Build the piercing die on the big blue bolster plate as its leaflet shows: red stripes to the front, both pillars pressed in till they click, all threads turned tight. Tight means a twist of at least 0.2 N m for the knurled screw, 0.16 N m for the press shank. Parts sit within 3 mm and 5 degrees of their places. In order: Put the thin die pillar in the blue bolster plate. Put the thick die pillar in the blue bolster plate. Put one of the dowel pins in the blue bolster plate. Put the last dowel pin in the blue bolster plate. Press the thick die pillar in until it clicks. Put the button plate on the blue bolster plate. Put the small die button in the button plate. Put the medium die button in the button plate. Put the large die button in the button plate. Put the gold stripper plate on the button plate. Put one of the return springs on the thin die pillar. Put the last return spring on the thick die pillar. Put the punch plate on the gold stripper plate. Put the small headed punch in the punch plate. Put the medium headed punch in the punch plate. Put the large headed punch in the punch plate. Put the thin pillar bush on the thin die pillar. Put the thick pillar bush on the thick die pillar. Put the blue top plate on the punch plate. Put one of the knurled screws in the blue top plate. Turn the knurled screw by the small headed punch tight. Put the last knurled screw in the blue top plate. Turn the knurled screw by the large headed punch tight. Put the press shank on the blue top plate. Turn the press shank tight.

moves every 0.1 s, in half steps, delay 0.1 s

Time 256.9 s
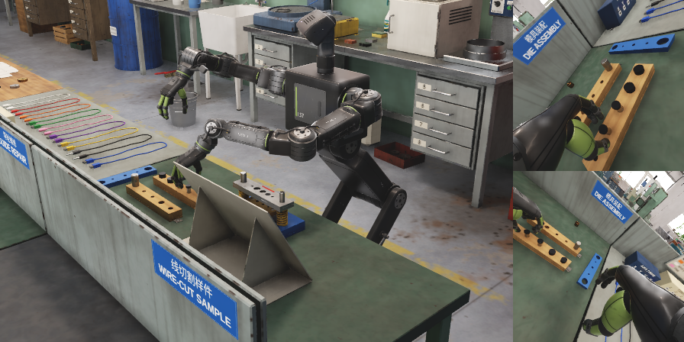C524 R418677802500600500423500436068t515505624i524588626m506588625r490541566l479540559e463653886 L436713722501600500599499515035t515478624i524428625m506428625r490460566l479461560e532670697

hold
hold
hold
Lt500495500i500505500m500505500
hold
Lt500495500i500505500m500505500
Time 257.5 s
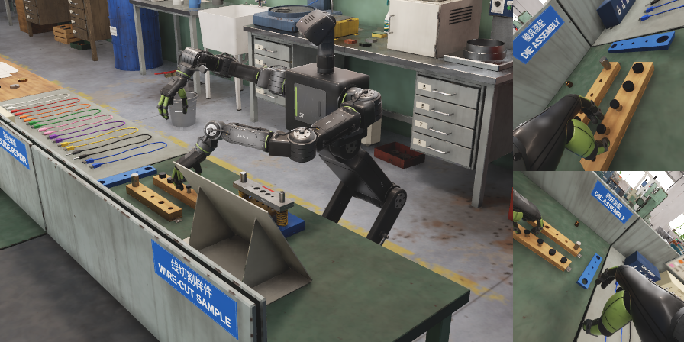C524 R418677802500600500423500436068t515505624i524588626m506588625r490541566l479540559e463653886 L436714722501600500599499515028t515475624i524432625m506432625r490460566l479461560e532670697

Lt500496500i500505500m500505500
Lt500496500i500505500m500505500
Lt500496500i500505500m500505500
Lt500496500i500506500m500505500
Lt500496500i500506500m500505500
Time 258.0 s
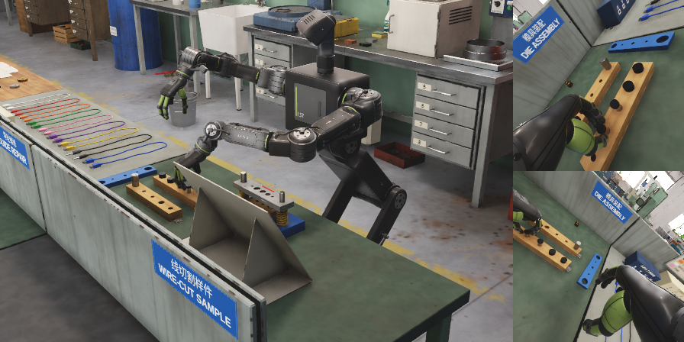C524 R418677802500600500423500436068t515505624i524588626m506588625r490541566l479540559e463653886 L436714722501600500599499515015t515469624i524439626m506439625r490460566l479461560e532670697

Lt500501500i500506500m500505500
Lt500498499i500502499m500501499
Lt501492498i499503499m500501499r500500499l500499499
Lt501487496i499504498m500502498r500500497l501500498
Lt501486496i499506498m500504498l501500497
